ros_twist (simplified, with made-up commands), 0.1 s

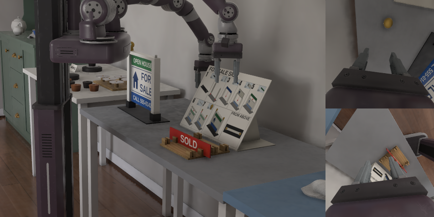R 504 -257 305, 1 0 -100, -100 0 -1, 51. L 475 494 141, -1 -1 -100, -89 -46 2, 60. Base. Camera 327 -1978 602, -2 97 -23, 100 3 2

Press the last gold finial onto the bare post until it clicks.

right_twist: {linear: {x: 0.000, y: 0.000, z: 0.000}, angular: {x: 0.00, y: 0.00, z: 0.00}}
right_gripper: {position: 0.052}
left_twist: {linear: {x: 0.047, y: -0.215, z: -0.080}, angular: {x: 0.00, y: 0.00, z: 0.00}}
left_gripper: {position: 0.060}
cmd_vel: {linear: {x: 0.000, y: 0.000}, angular: {z: 0.00}}
